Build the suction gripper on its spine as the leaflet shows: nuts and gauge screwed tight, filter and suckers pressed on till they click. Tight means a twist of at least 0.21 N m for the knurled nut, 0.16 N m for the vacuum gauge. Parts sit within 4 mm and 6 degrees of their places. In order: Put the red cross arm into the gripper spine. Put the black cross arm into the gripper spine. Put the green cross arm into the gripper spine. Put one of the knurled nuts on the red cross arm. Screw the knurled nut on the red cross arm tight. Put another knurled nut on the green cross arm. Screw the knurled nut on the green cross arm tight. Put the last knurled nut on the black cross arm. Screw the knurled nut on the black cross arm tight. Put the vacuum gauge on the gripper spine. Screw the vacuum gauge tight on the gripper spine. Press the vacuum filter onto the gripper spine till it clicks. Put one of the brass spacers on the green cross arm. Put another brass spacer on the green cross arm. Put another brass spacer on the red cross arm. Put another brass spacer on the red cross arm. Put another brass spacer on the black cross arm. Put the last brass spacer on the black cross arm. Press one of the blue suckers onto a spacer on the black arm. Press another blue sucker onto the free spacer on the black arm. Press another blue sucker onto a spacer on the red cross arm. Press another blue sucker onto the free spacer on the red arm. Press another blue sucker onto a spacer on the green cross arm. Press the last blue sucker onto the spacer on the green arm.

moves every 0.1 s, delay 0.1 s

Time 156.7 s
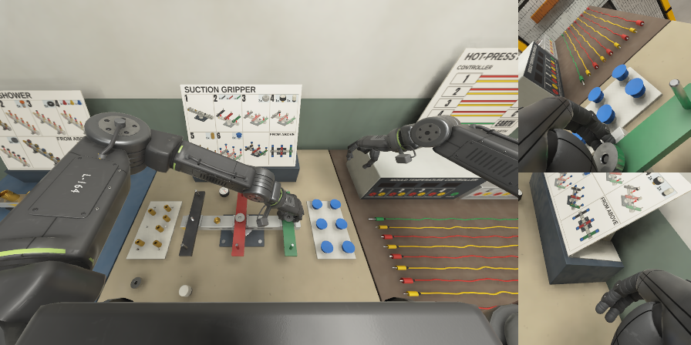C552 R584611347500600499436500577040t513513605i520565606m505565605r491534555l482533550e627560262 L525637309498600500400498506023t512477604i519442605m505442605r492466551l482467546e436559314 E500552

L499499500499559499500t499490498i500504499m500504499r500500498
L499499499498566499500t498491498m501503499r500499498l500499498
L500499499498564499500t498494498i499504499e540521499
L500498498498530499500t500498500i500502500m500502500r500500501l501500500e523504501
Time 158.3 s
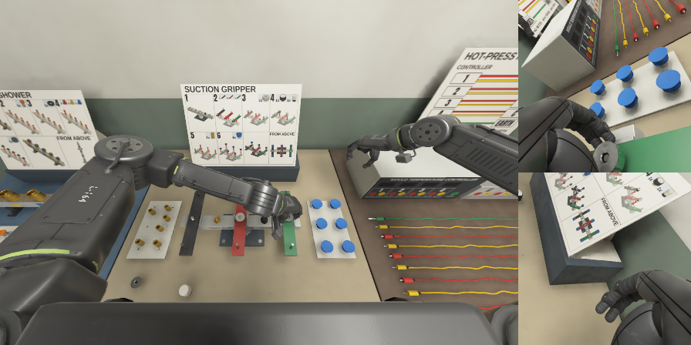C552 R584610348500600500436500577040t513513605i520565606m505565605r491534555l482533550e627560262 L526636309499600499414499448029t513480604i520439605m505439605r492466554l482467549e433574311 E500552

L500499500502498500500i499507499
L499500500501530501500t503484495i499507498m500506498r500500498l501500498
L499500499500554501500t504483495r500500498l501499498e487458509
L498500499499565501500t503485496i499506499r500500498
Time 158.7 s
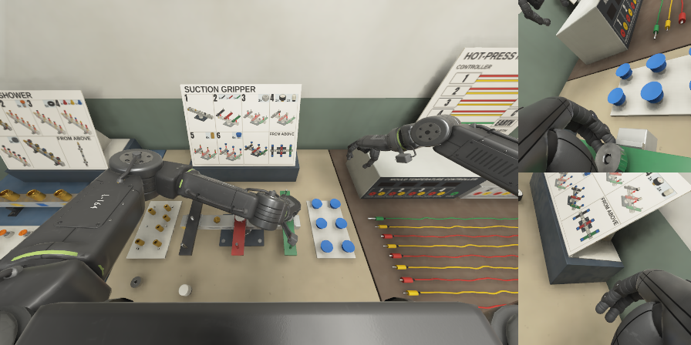C552 R584611348500600500436500577040t513513605i520565606m505565605r491534555l482533550e627560262 L526636310500600500425500434023t512478604i520442605m505442605r492466552l482467547e434579310 E500552

L499499499499563500500t502485496i499507499r500500498l500500498
L499498501500554499500m500507498r500500498l500500498e520445510
L500498502501545498500e512482504
L500499501501545499500e504519499
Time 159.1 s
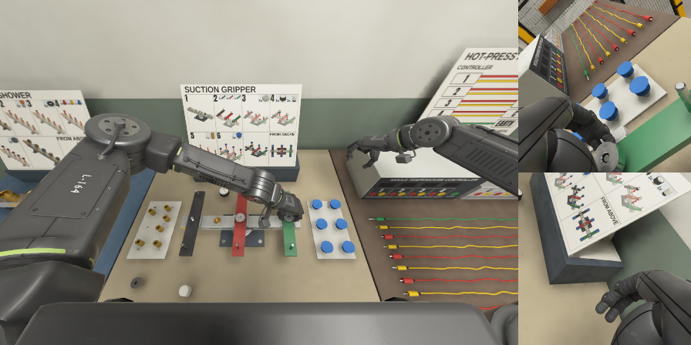C552 R584611347500600499436500577040t513513605i520565606m505565605r491534555l482533550e627560262 L525637309498600500400498499023t512477604i519442605m505441604r492466549l482467545e436559314 E500552

L500499500500553500500t500487496m500505499r499499499l500499499
L499499499498562500500m500504499
L500499498498567500500t498489497i500507498
L500499498498561499500r500499499l500499499e543515500
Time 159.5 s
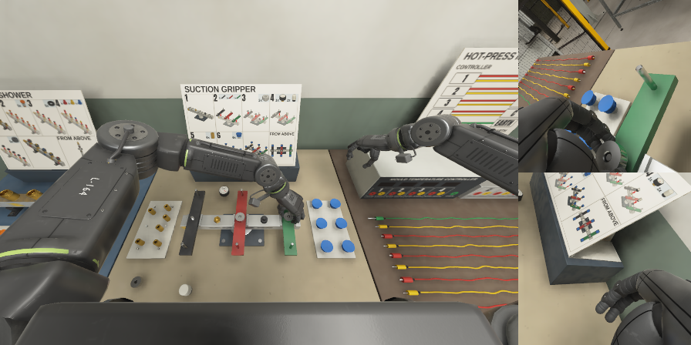C552 R584610348500600500436500577040t513513605i520565606m505565605r491534555l482533550e627560262 L525636310498600502416497554023t515477604i520441605m504442605r491465548l482466543e439567314 E500552

L500498498498541499500t498490498
Li499506499m501504499r500499499
Lt498489497
hold
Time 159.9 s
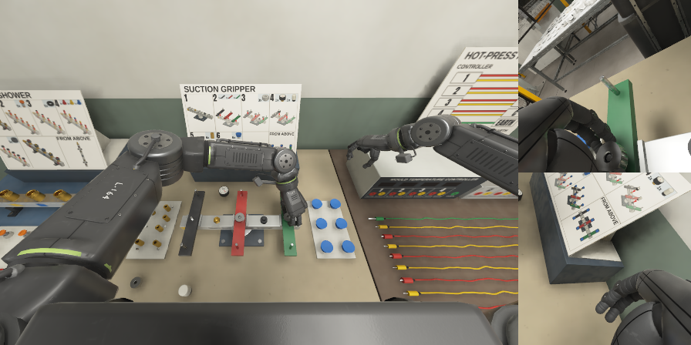C552 R584611347500600499436500577040t513513605i520565606m505565605r491534555l482533550e626559262 L525636310500600500456500590023t514478604i521442605m505442605r492464547l482465543e449570314 E500552

L499499498t498491497i499504499m500502499
L499499498500499500500t499493498i499503499
L499499498501483500500t500497500i500501500m500501500
L499499499501461500500t501500500i500499500m500500501e472490501
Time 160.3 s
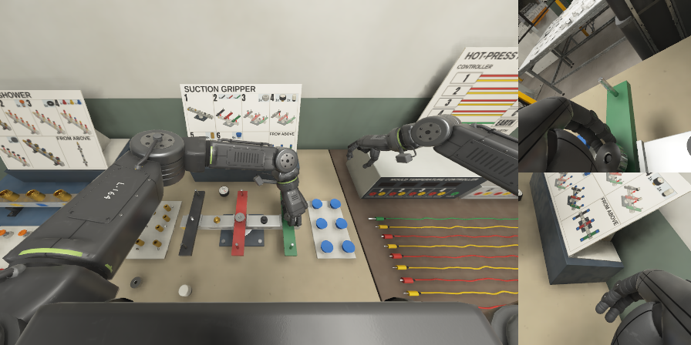C552 R584610347500600500436500577040t513513605i520565606m505565605r491534555l482533550e627559262 L526636310500600500456500590024t513478604i520442605m505442605r491464547l482465542e450570313 E500552

L499499499501443500500t500501500i500499500m500499500
L498500499500434500500t501501500i500498500m500498500
L498499499500438499500t501502500i500498500m500498499e485454503
L499498498499446498500i500498500m500497500e494459503
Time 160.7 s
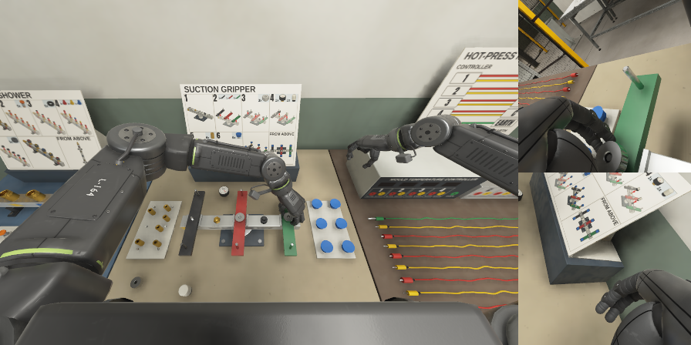C552 R584611348500600500436500577040t513513605i520565606m505565605r491534555l482533550e627560262 L525637310498600502417497555027t513480604i521440605m505440605r491464547l482465542e440565314 E500552

Re499502502 L499498496499454498500i500498500e489490499
L500499495499453498500i500499500m500499500e477531494
L500499497500444498500t499499500i499501500r500502505l500502505
L499498501502435498500t499497500i499505500m500505500r500502509l500503508
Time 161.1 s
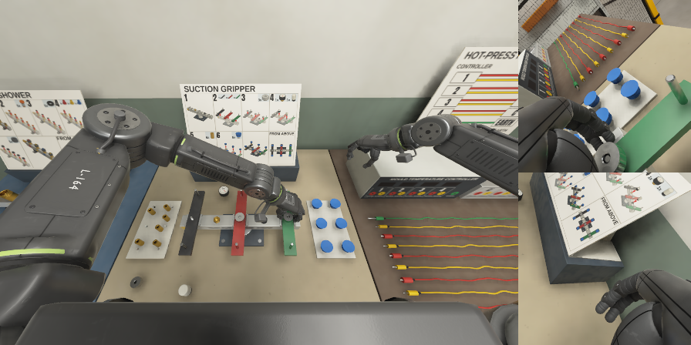C552 R584610348499600499436500577040t513513605i520565606m505565605r491534555l482533550e626560262 L525636309498600500400498500031t513482604i521438605m505438605r491464547l482465542e435559314 E500552

L500497503502431498500
L500497502502443498500t500499500i500501500m501500500r500500504e515543490
L500498501502465499500t501496499i500502499m500501499l501499500
L499499500501498500500t501489497i499504498m500503498r500500498l501499498
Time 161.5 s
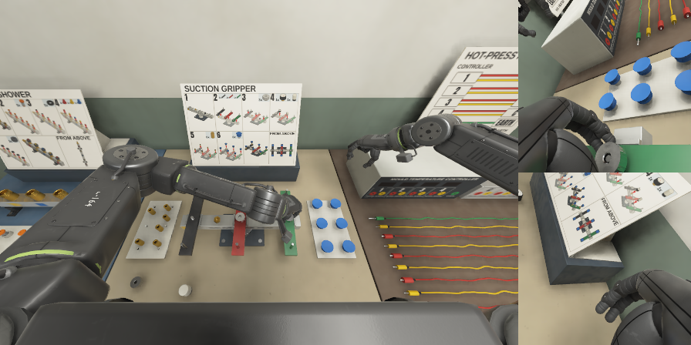C552 R584610348500600500436500577040t513513605i520565606m505565605r491534555l482533550e627560262 L526636310500600499425499434027t512480605i520441606m505441605r492466555l482468550e435579310 E500552

L498500500501530501500t502483495i499507498m499506498
L498501499500554501500r500500497l501500498e486459509
L498500499500565501500m500505499l500500498
L499499499499564500500i500507499m500506499r500500498
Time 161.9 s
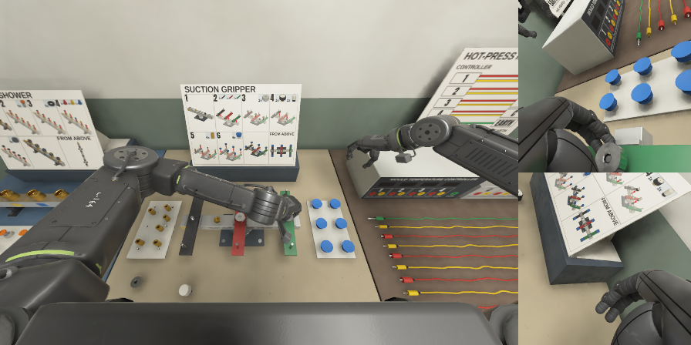C552 R584611348500600500436500577040t513513605i520565606m505565605r491534555l482533550e627560262 L526636309499600500415499448023t513478604i519442605m505441604r492466553l482467548e433576311 E500552

L499499501499556499500t500487497r500500498l500500498
L500498502500548498500m500507498r500500498e515479505
L500498503501548498500r500500498l500499498e503524498
L500498501500555499500
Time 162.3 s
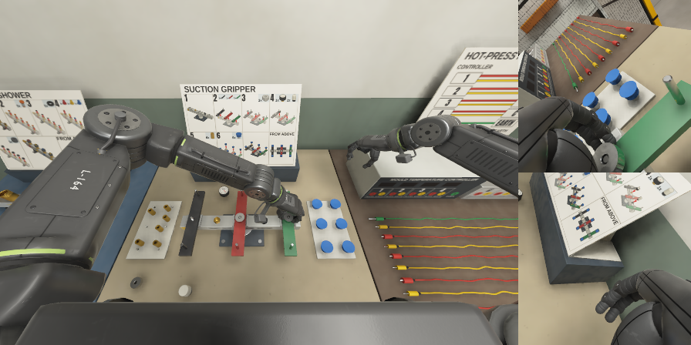C552 R584611347500600500436500577040t513513605i520565606m505565605r491534555l482533550e627560262 L525636309498600500401498513023t513478604i520443605m505441605r492466551l482467546e437557314 E500552

L499499500498563499500t499487496m500504498r500499498l500499498
L500499500498568499500t498489497m500504499e539530498
L501498499498546499500t499495499i499504499m500503499r500500499e532511500
L501498499499504499500t500501500i500501500m500501500r500501501l500500501
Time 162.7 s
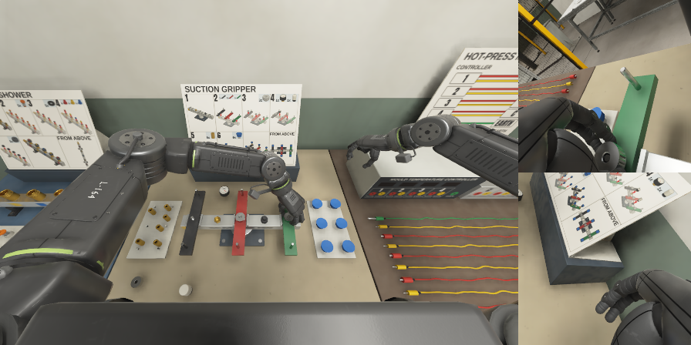C552 R584610348500600500436500577040t513513605i520565606m505565605r491534555l482533550e627560262 L525636310499600501430498572023t515477604i521442605m505441604r492466549l482466544e443570314 E500552

L500499499500464500500t499501500i500499500m500499500e478485501
L499499499501441500500t499501500i500498500m500498500
L498499499500437499500t499501500i500498500m500497500e478459503
Re499502502 L498498498499443498500t500502500i500498500e489459503
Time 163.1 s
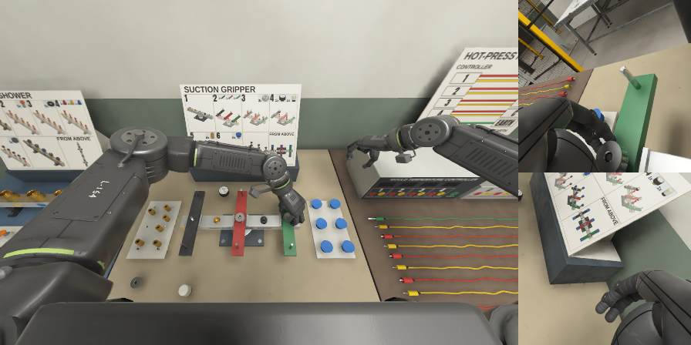C552 R584611348500600500436500577040t513513605i520565606m505565605r491534555l482533550e627560262 L525637310498600502420498560027t514479604i521440605m505440605r492467549l482466545e440567314 E500552

L499498496499450498500m501500500e487487499
L500498495499451498500m500501500e480527493
L500499496500443498500t499502500r500500502l500500501e478555488
L499499500501435498500t498497500i499505500m500504501r500500506l501502505e489563486
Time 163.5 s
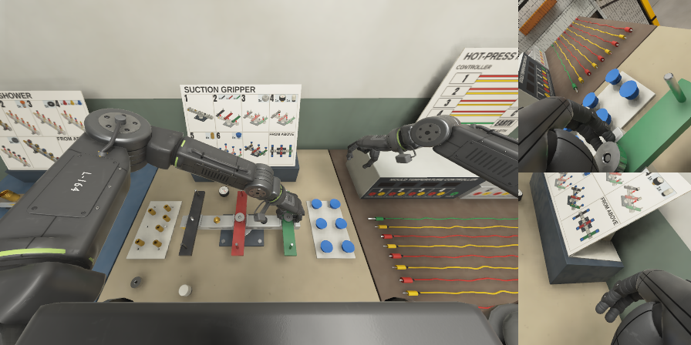C552 R584611348499600500436500577040t513513605i520565606m505565605r491534555l482533550e626560262 L525637309498600500400498502030t514481604i521438605m505439605r492467550l482466545e435561314 E500552

L500498502502430498500t499498500i499502500m500500501
L500497503502441498500t500493499i499504499m500503499r500499502l500501503
L500497501502462499500t501488497i499505498m500505497r500499498l500499499
L499499500501495500500t501485496i499507498m500506497l501500498
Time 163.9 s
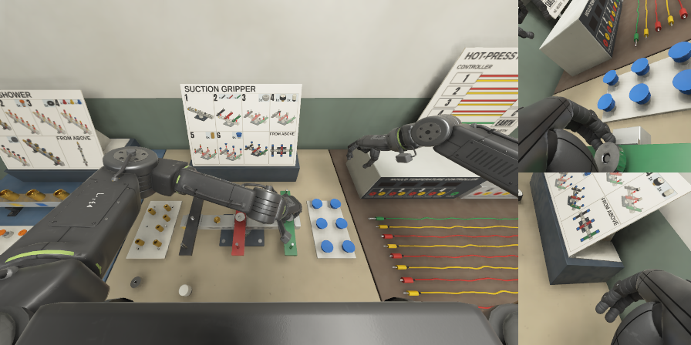C552 R584610348500600500436500577040t513513605i520565606m505565605r491534555l482533550e627560262 L526636309500600499424499435027t513480604i520441605m505440605r492466555l482467549e434580310 E500552

L499500500501528501500i499505499m500505499r500500498l501500498e489479505
L498500500500552501500t502484496i499505499m500506499r500500498l500500498
L498500499500564501500r500500498l500500498
L498499499499564500500i500506499r500500498
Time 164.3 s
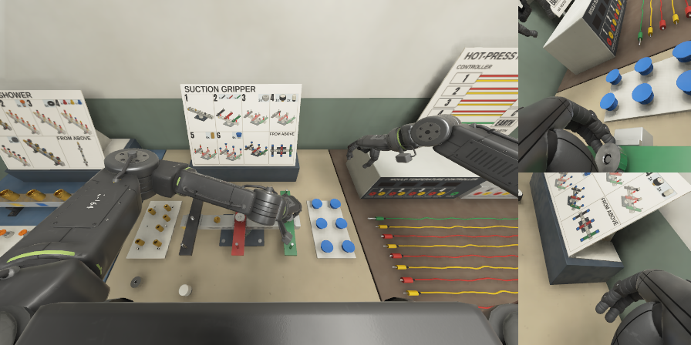C552 R584610348500600500436500577040t513513605i520565606m505565605r491534555l482533550e627560262 L526636309499600500415499447023t513478604i519442605m505442604r492466552l483467547e433577310 E500552

L499499500499558499500t500487496i500508498r500500498l500499498
L500498503500551499500e517473507
L500498503501551499500t497488497i499506499m501508498r500500498l500499498
L500498501500558499500
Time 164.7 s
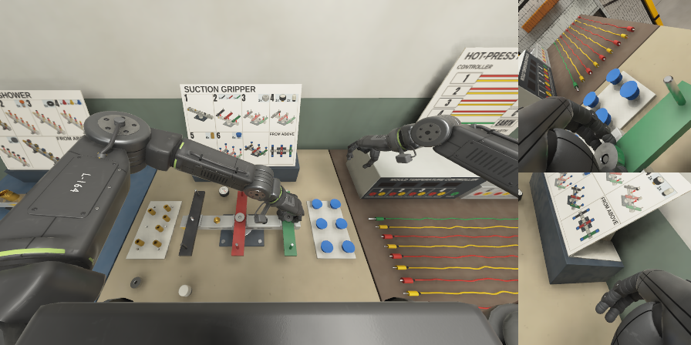C552 R584611347500600499436500577040t513513605i520565606m505565605r491534555l482533550e627560262 L525636309498600500401498513022t517477604i520443605m504441605r492466550l482466545e436559314 E500552

L499498499498565499500t493488496m500505498r500499498l500499499
L500498499497569499500t495490497e541528498
L500498499498544499500t495496499i500503499m500502499r499500500
L501498499499503499500t499501500i500499500m501501500r500501501l500501500e503496500
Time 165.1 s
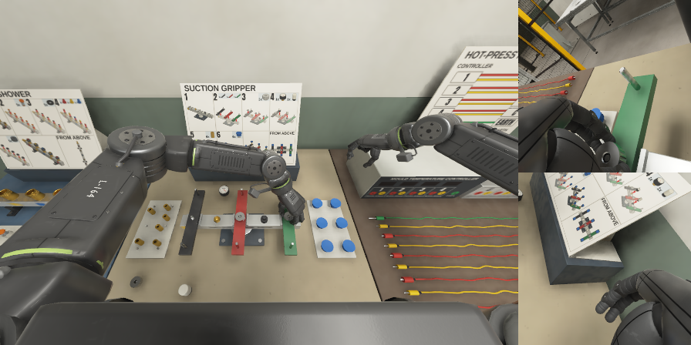C552 R584610348500600500436500577040t513513605i520565606m505565605r491534555l482533550e627560262 L525636310499600501432498573021t520475604i520442605m504441605r492465547l482465543e443569314 E500552

L500499499500466500500t497502500i500498500m501500500e479486501
L499499499500446500500t498501500i500498500m500498500
L498499499500443500500t499501500i500497500m500497500e477466502
L498498498500447499500t500503500i500497500m500496500
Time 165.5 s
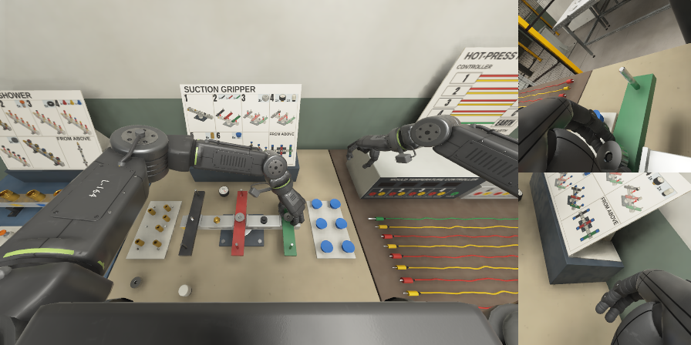C552 R584611348500600499436500577040t513513605i520565606m505565605r491534555l482533550e627560262 L525636310499600501421498562026t518479604i520440605m505441605r492466548l482466543e441566314 E500552

Re499501502 L499498497499453498500t500503500i500497500e493473501
L500498496499467498500t498504500r500500503l501501502
L500498497499481498500t496504500i500499500l501501504
Lt496503500r500501503
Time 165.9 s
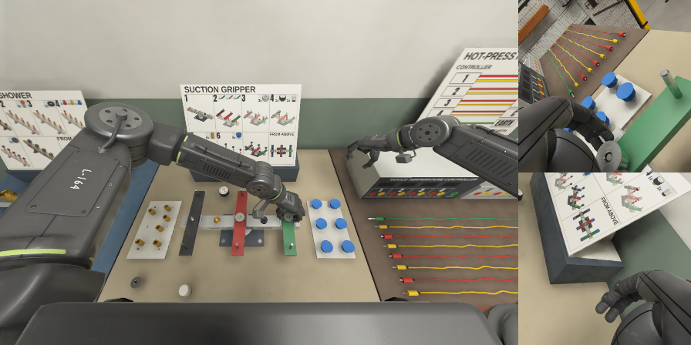C552 R584611348500600499436500577040t513513605i520565606m505565605r491534555l482533550e626560262 L525636310499600500401499511033t518482604i520436605m505437605r492466549l482466544e437557315 E500552

Lt497502500r499499503
Lt498501500r499499503l500500501
Lr500499503l500500501
Lt499496500i500504500m500504500l500500503
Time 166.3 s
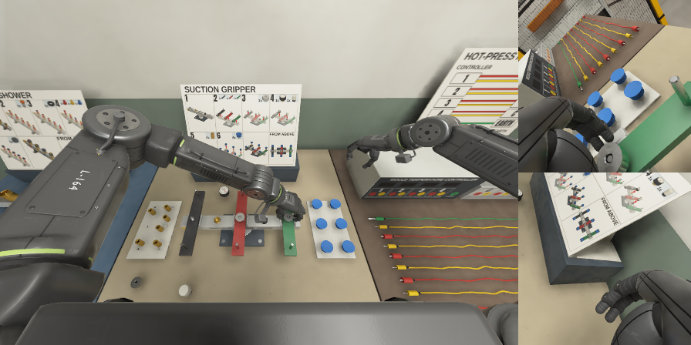C552 R584611348500600500436500577040t513513605i520565606m505565605r491534555l482533550e627560262 L526636310500600500400500504036t514485604i520436605m505437605r492466553l482467547e437558314 E500552

Lt499495500i500505500
L499500498500501500500i500505500m500504500
L499500498500502500500t500496500i500505500m500504500
L499499498500503500500i500505500m500504500
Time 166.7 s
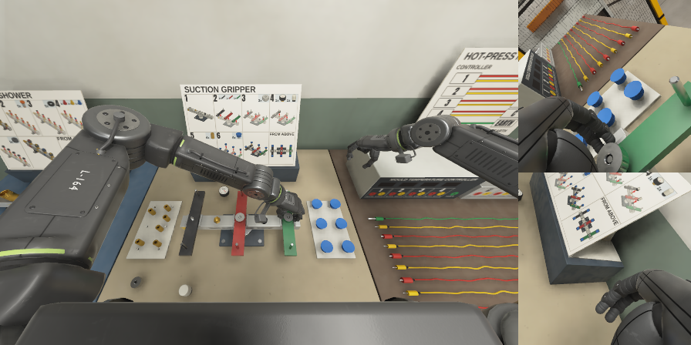C552 R584611348500600500436500577040t513513605i520565606m505565605r491534555l482533550e627560262 L526636310500600500400500505028t513481604i520440605m505441605r492466555l482467550e436558314 E500552

L499499499500505500500t500502500i500501500m500504500
L499499499500507500500t501492498i499504499m500503499l500500499
L498500499500509500500t502479494i499510497m500508497r500500498l500500498
L498500499500510500500t503469488i498516495m500514494e504498501
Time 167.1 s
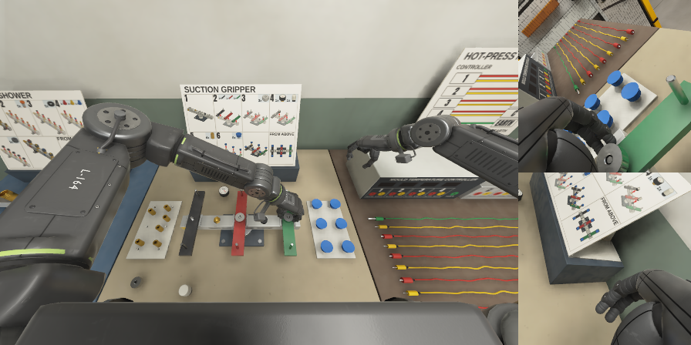C552 R584611348500600500436500577040t513513605i520565606m505565605r491534555l482533550e627560262 L525636310500600500400500510025t513480604i520442605m505443605r492466555l482467550e437557314 E500552

Re500498501 L499499499500512500500i498516495m500514494r500500498l501500498
L499499498500512500500t502471488i497517494m499516493r500500498l501500498
L499499498500512500500r500500498
L499499498500512499500r500500498l500500498
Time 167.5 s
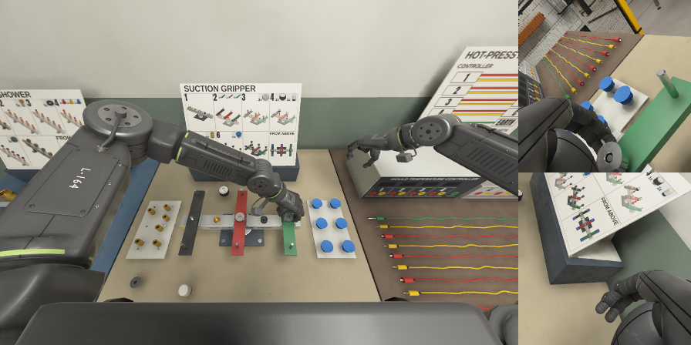C552 R584610348500600500436500577040t513513605i520565606m505565605r491534555l482533550e627560262 L525636310499600500402499522021t515477604i520443605m505444605r492466553l483467548e438556314 E500552

L499499498500512500500r500500498l500500498
L499499498500512500500
L499499498500512500500t498471488i499518494m502514494r499500498l500500498
L499499498500513500500
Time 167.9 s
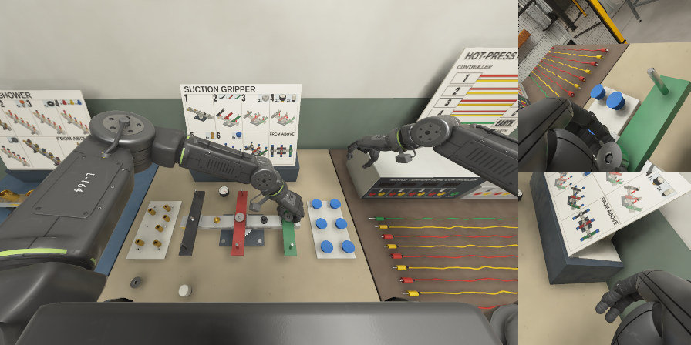C552 R584611347500600499436500577040t513513605i520565606m505565605r491534555l482533550e627560262 L525636310500600500406500535021t516477604i519443605m503445605r492466550l482467545e438561314 E500552

L498499498500513500500t496471488r500499498l500499499
L498499497500512500500
L498499497500509500500
L498499497500507500500t494471488r500499499l500499499
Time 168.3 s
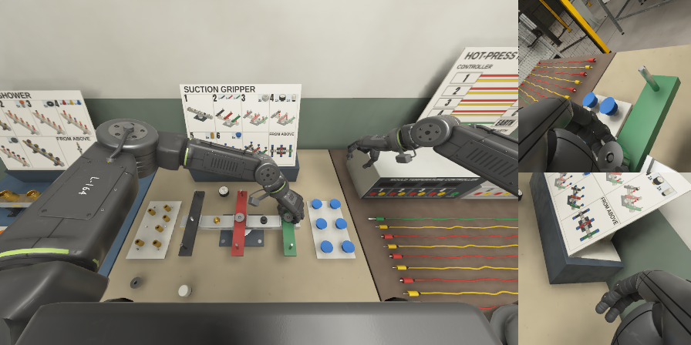C552 R584611347500600499436500577040t513513605i520565606m505565605r491534555l482533550e626560262 L525636310500600500412500548021t517477604i520443605m505445605r492465548l482466544e438564314 E500552

L498499498500499500500
hold
Lt493471488m500513494
hold
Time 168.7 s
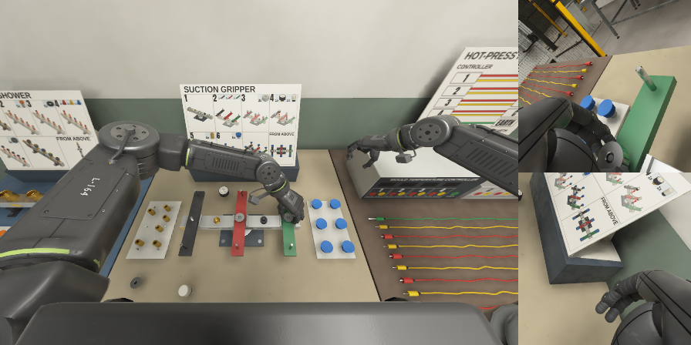C552 R584611347500600500436500577040t513513605i520565606m505565605r491534555l482533550e626560262 L525636310500600500413500549021t517477604i520443605m505445605r492464547l482465543e438565314 E500552

L499499498500500500500
Lt497481494i499511497m500509496
Lt499495499i500503499m500502499
L499498499t500501500i500499500m500499500
Lt500501500i500498500m501498500
Lt499502500i500498500m501498500
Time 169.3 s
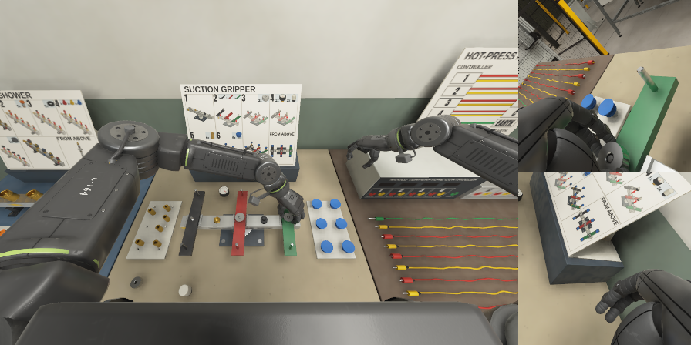C552 R584611347500600500436500577040t513513605i520565606m505565605r491534555l482533550e627560262 L526636310500600500412500548023t518479604i520442605m504444605r492464547l482465543e438565314 E500552

Lt499502500i500498500m500498500
Lt498506500i500495500m500494500r500500501l500500501
Lt497505500i500496500m501493500r500501504l501502502
Lt497503500i500498500m501496500r500501503l500501504
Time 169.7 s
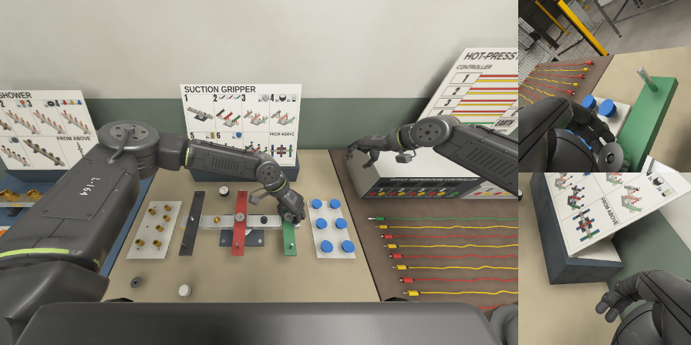C552 R584611348500600500436500577040t513513605i520565606m505565605r492534555l482533550e627560262 L526636310500600500413500549033t516483604i520438605m504439605r492464548l482465543e438565314 E500552

Lr500501505l500501503
Lt498500500
Lr500501504l500500501
Lt499501500i500499500m500499500r500500502l500500501
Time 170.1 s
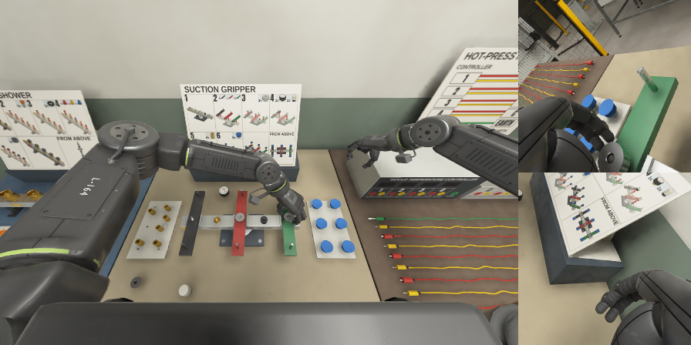C552 R584611348500600500436500577040t513513605i520565606m505565605r491534555l482533550e627560262 L526636310500600500413500549036t513485604i520437605m505436605r492466553l482467547e438565314 E500552

L499494498t500502500i500498500m500498500r500500502l500500501
L499488498l500500501
L498478499t500501500l500500501
L498471499l501500502
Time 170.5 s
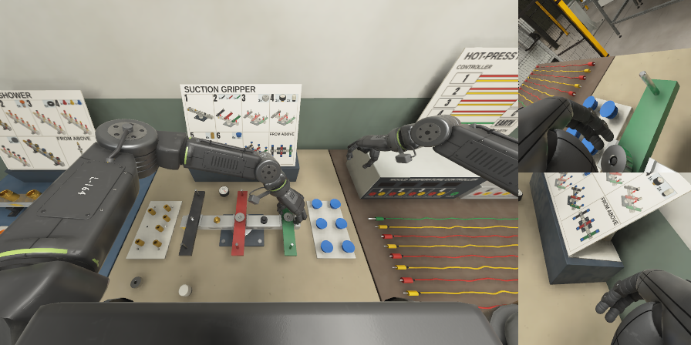C552 R584611348500600500436500577040t513513605i520565606m505565605r491534555l482533550e627560262 L526634310500600500413500549039t513487604i520435605m505434605r492466556l482467548e438564314 E500552

L499469499e496481501
L499471499e498480501
L499480499e500486501
Re499501502 L499488499e501494501
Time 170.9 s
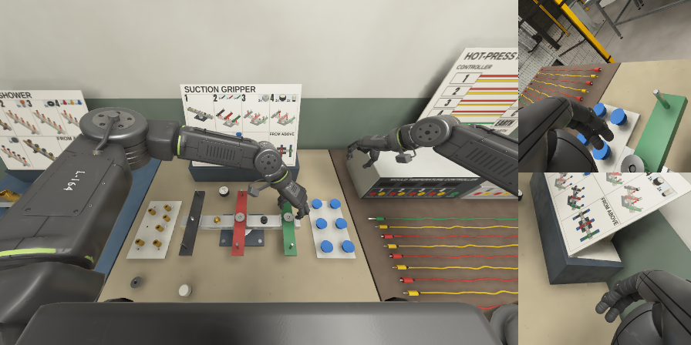C552 R584611348500600500436500577040t513513605i520565606m505565605r491534555l482533550e627560262 L525624310500600500413500549040t513487604i520435605m505434605r492466556l482467550e437558314 E500552

hold
hold
L499500498
hold
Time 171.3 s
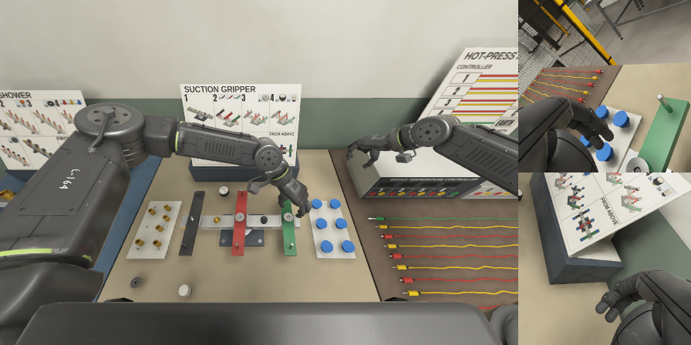C552 R584611348500600500436500577040t513513605i520565606m505565605r492534555l482533550e627560262 L525622310500600500413500549040t513487604i520435605m505434605r492466556l482467550e436556314 E500552

B498501500
B490505500
B476512500
B462518500
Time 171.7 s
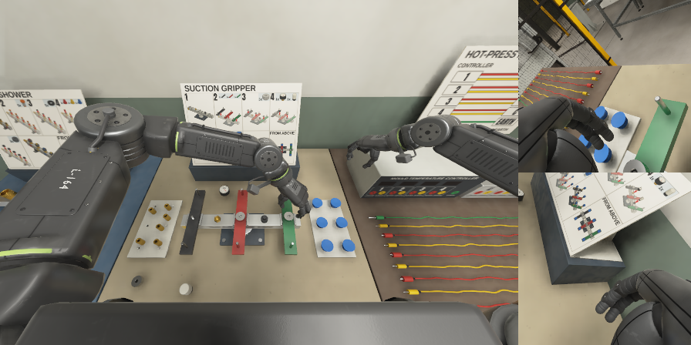C552 R583611347499600499436500577040t513513605i520565606m505565605r491534555l482533550e626560261 L525623309499600499413500549040t513487604i520435605m505434605r492466556l482467550e436556314 E500552

B453522500
B451524500
B455522500
B464517500
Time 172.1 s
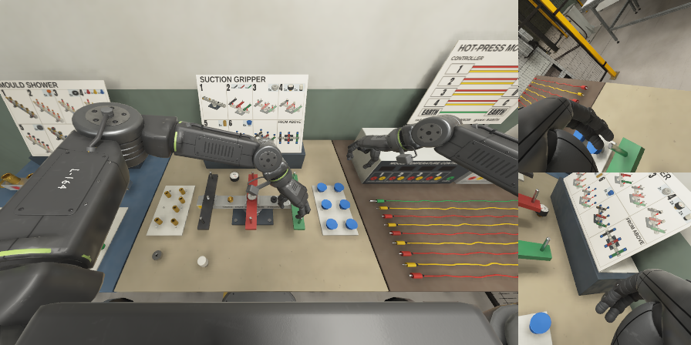C552 R584610348500600500436500577040t513513605i520565606m505565605r491534555l482533550e629560265 L525622310500600500413500549040t513487604i520435605m505434605r492466556l482467550e438556318 E500552

B478510500
hold
hold
hold
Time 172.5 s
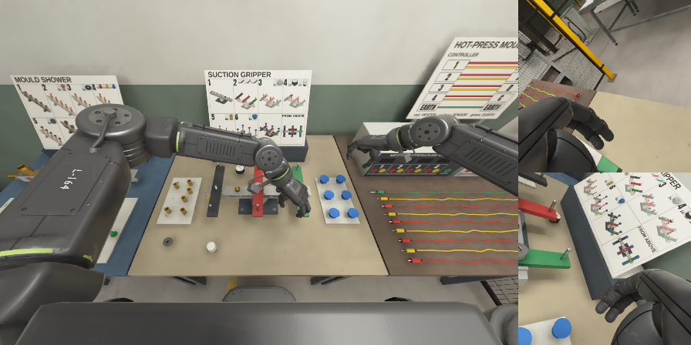C552 R584610348500600500436500577040t513513605i520565606m505565605r491534555l482533550e627560264 L526622311500600500413500549040t513487604i520435605m505434605r492466556l482467550e437557316 E500552

hold
hold
hold
hold
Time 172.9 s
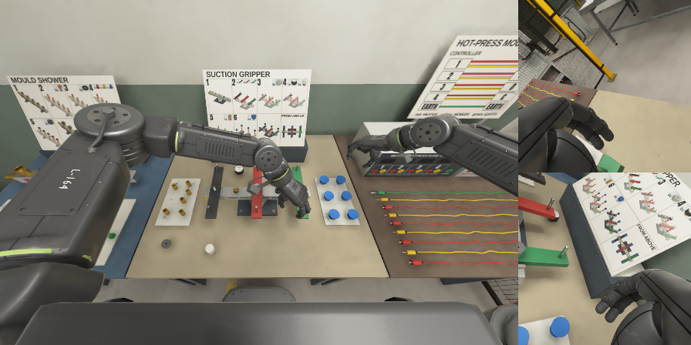C552 R584610347500600500436500577040t513513605i520565606m505565605r491534555l482533550e627560262 L525622310500600500413500549040t513487604i520435605m505434605r492466556l482467550e436556314 E500552

hold
hold
hold
hold
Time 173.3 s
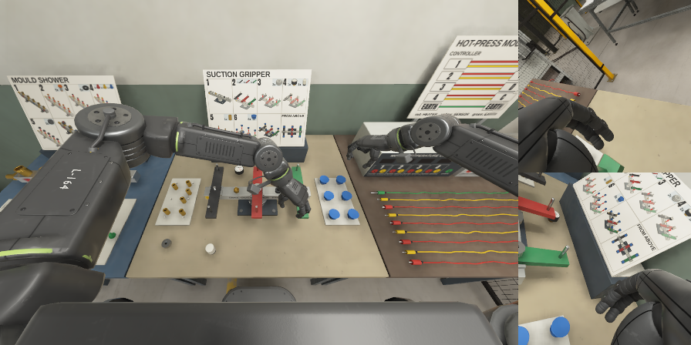C552 R584611348500600499436500577040t513513605i520565606m505565605r491534555l482533550e627560262 L526622310500600500413500549040t513487604i520435605m505434605r492466556l482467550e436556314 E500552

L491501497500499500500t500501500i500499500m500499500
L483503497500497500500
L471506496500495500500
L460508494500494500500
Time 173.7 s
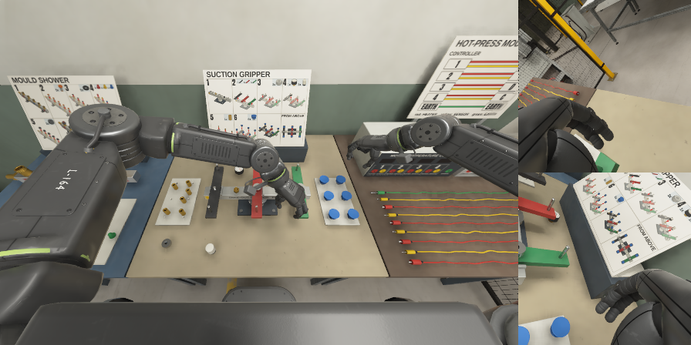C552 R584611348500600500436500577040t513513605i520565606m505565605r492534555l482533550e627560262 L522623309500600500412500547041t513487604i520434605m505434605r492466556l482467550e434556314 E500552

L449510492500492500500e454496486
L441511491500490500500e447494480
L436513491500488500500
L433513491500487500500
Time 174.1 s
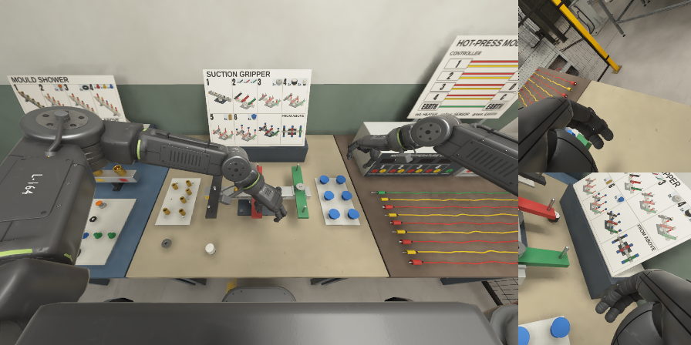C552 R584610348500600500436500577040t513513605i520565606m505565605r491534555l482533550e627560262 L506626307500600500408500538041t513488604i520434605m505433605r492466556l482467550e420555310 E500552

L432514490500486500500
L432514490500485500500e442502455
L432514490499485501500e445502450
L432514490499485501500e449502445
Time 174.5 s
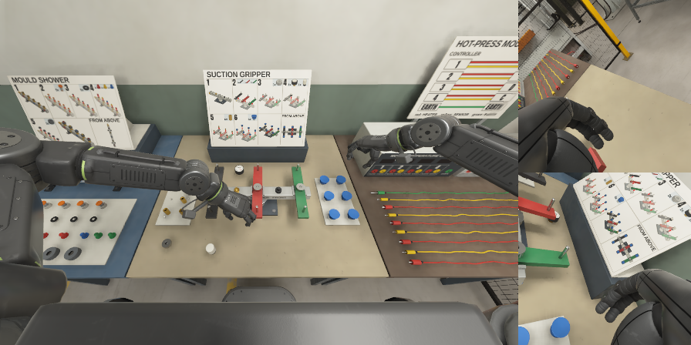C552 R584611348500600500436500577040t513513605i520565606m505565605r491534555l482533550e627560262 L484631305501600500403501522041t513488604i520434605m505433605r492466556l482467550e399556297 E500552

L433514490499485501500e453510438
L433514490500485501500e457512432
L432515490500485501500e464511430
L431515491500486501500e471505432
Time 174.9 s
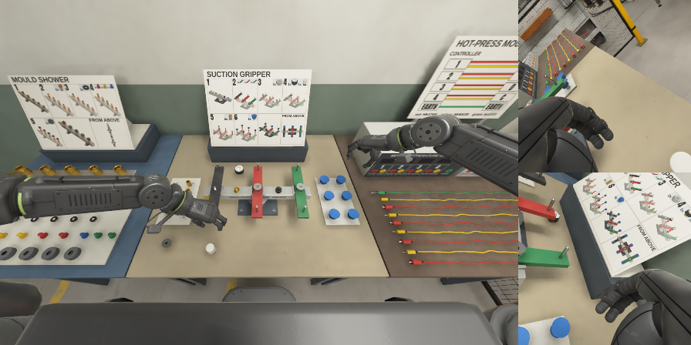C552 R584610348500600500436500577040t513513605i520565606m505565605r491534555l482533550e627560262 L462635302501600500400501505041t513488604i520434605m505433605r492466556l482467550e382558277 E500552

L431515491500486501500e479501437
L432516491500486501500
L434517491500487501500
L438520491500488500500
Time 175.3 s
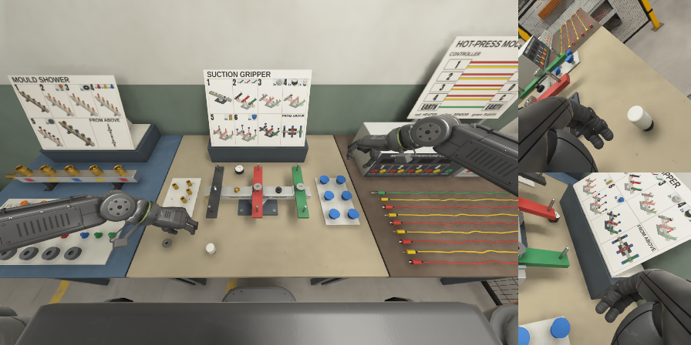C552 R584610348500600500436500577040t513513605i520565606m505565605r492534555l482533550e627560263 L440641300501600500401501489041t513488604i520434605m505433605r492466556l482467550e374559255 E500552

L446523492500490500500
L457525494500491501500
L472524496500494501500
L484521498500496501500
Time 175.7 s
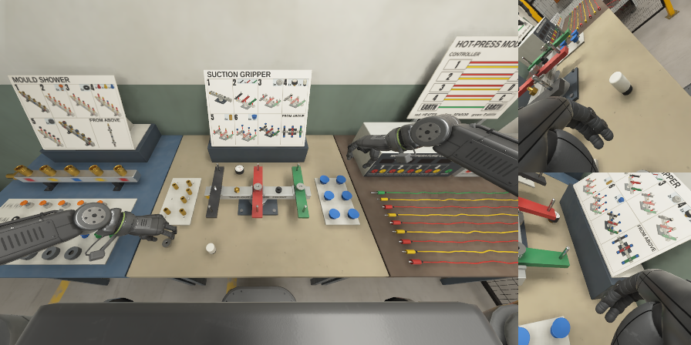C552 R584610348500600500436500577040t513513605i520565606m505565605r491534555l482533550e627560263 L423648298501600500403501477041t513488604i520434605m505433605r492466556l482467550e372559243 E500552

L494514499
L498507499
hold
hold
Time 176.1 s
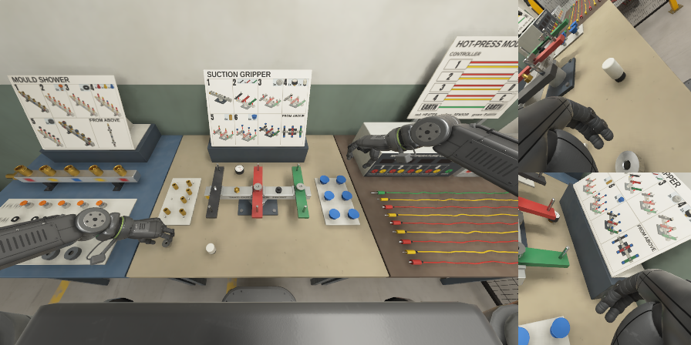C552 R584610348500600500436500577040t513513605i520565606m505565605r491534555l482533550e627560263 L420653297500600500403500475041t513488604i520434605m505433605r492466556l482467550e373560245 E500552

hold
hold
hold
L501500500
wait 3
